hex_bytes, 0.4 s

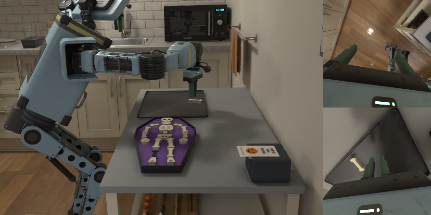R 132 481 1656, -1 100 -1, -52 -1 -85, 16. L -276 234 2311, 0 100 0, 32 0 -95, 110. Base. Camera 555, -1 31 95, 100 3 0

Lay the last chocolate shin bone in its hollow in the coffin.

6E148187A8097F75B0DA8800800800800800800000800800800
